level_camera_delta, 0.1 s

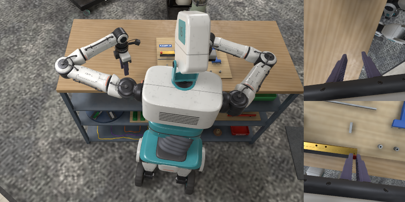R 302 1142 935, 0 100 0, 100 0 3, 10. L -140 1097 907, 0 100 -1, 42 -1 -91, 45. Base. Camera 1206, 1 84 54, 100 -2 0

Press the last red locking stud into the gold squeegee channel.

R500514500500500500490 B500500500
